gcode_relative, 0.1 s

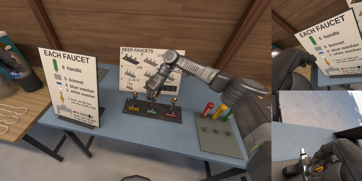R 482 -186 127, 0 1 -100, -49 87 1, 27, tips 15 27 124, 24 68 125, 6 70 125, -10 40 63, -22 39 57. L 343 271 423, 0 0 -100, -100 0 0, 96, tips 15 12 123, 21 -106 124, 4 -106 125, -13 -107 122, -28 -104 102. Base. Head -9 45. Camera 73 -12 619, 69 -11 -72, -16 -99 0

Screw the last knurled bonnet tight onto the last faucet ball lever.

T1 G91 G1 X-0.9 Y0.2 Z0.1 A-0.1 B0.1 C-8.9 S6.9
T1 M100 (thumb) 1.0 14.9 -6.9
T1 M100 (index) -1.5 -8.4 -3.0
T1 M100 (middle) -0.9 -7.4 -3.5
T1 M100 (ring) 0.0 1.3 -2.2
T1 M100 (little) 0.4 0.3 -1.9
